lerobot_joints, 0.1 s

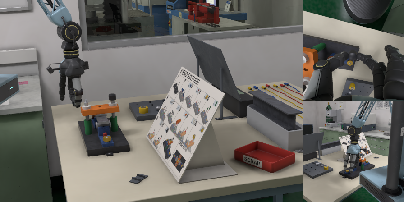R joints 10 15 28 139 -16 29 -89, 454 110 124, 0 -1 -100, -52 86 -1, 22, tips 0 -27 175, 30 98 175, 0 19 177, -30 95 176. Torso joints 474. Base. Camera 1010 -1709 642, -13 95 -27, 99 12 -4
{"j1.pos": 9.9, "j2.pos": 15.1, "j3.pos": 28.3, "j4.pos": 139.0, "j5.pos": -16.4, "j6.pos": 28.6, "j7.pos": -89.2, "grip.pos": 14, "thumb_x.pos": 0.0, "thumb_y.pos": -26.7, "thumb_z.pos": 175.3, "index_x.pos": 30.3, "index_y.pos": 98.0, "index_z.pos": 175.2, "middle_x.pos": 0.0, "middle_y.pos": 18.5, "middle_z.pos": 177.5, "ring_x.pos": -30.3, "ring_y.pos": 94.9, "ring_z.pos": 176.4, "t1.pos": 474.1, "forward.pos": 0.0, "left.pos": 0.0, "turn_left.pos": 0.0}

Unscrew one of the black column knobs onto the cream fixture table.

{"j1.pos": 5.4, "j2.pos": 19.0, "j3.pos": 28.8, "j4.pos": 141.1, "j5.pos": -23.2, "j6.pos": 23.7, "j7.pos": -73.0, "grip.pos": 5, "thumb_x.pos": 0.0, "thumb_y.pos": -14.1, "thumb_z.pos": 171.5, "index_x.pos": 30.3, "index_y.pos": 96.2, "index_z.pos": 176.1, "middle_x.pos": 0.0, "middle_y.pos": -0.6, "middle_z.pos": 169.3, "ring_x.pos": -30.3, "ring_y.pos": 94.5, "ring_z.pos": 176.6, "t1.pos": 474.3, "forward.pos": 0.1, "left.pos": 0.0, "turn_left.pos": 0.0}
